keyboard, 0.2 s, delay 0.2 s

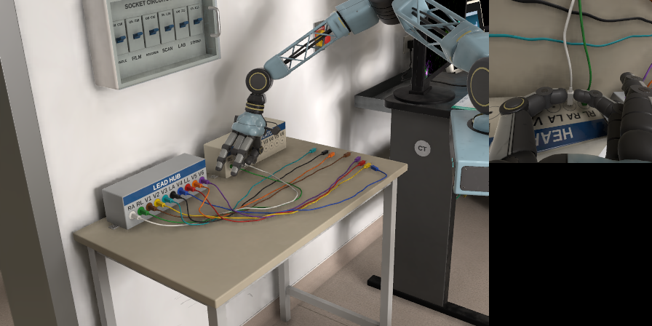R -46 764 1822, -23 96 -17, -53 -28 -80, 9, tips 0 -17 157, 30 98 176, 0 15 160, -30 95 176. Base. Camera 799, -2 38 92, 100 6 0

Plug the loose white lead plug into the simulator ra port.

> d4 s4 i1 q1 j1 thumb 0 2 0 index 0 14 -10 middle 0 -1 0 ring 0 14 -10
